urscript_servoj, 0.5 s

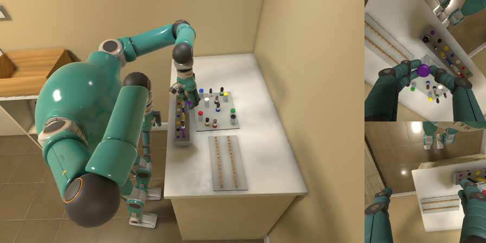R joints 115 72 -66 137 120 -90 3, 278 -142 1078, 0 0 -100, 0 100 0, 126, tips 0 -75 146, 12 74 147, -12 74 147. L joints 96 53 -57 119 98 -100 45, 383 91 1026, 4 -2 -100, -74 67 -4, 14, tips 0 15 144, 12 -15 146, -12 -17 146. Torso joints 461. Base. Camera 468 -575 1670, -12 65 -75, 99 10 -7
servoj([2.0107, 1.2491, -1.1551, 2.3950, 2.0924, -1.5699, 0.0485]) # right
rq_move(0) # right
set_thumb([0.000, -0.075, 0.146]) # right
set_index([0.012, 0.074, 0.147]) # right
set_middle([-0.012, 0.074, 0.147]) # right
servoj([1.6765, 0.9310, -0.9970, 2.0856, 1.7046, -1.7430, 0.7913]) # left
rq_move(227) # left
set_thumb([0.000, 0.015, 0.144]) # left
set_index([0.012, -0.015, 0.146]) # left
set_middle([-0.012, -0.017, 0.146]) # left
set_torso([0.461])
set_base([0.000, 0.000, 0.0000])

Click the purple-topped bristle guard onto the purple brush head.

servoj([2.0150, 1.2517, -1.1517, 2.3965, 2.0954, -1.5716, 0.0497]) # right
servoj([1.7055, 0.8427, -1.0265, 2.1686, 1.6936, -1.7120, 0.9609]) # left
rq_move(255) # left
set_thumb([0.000, -0.009, 0.132]) # left
set_index([0.012, 0.003, 0.138]) # left
set_middle([-0.012, 0.004, 0.137]) # left
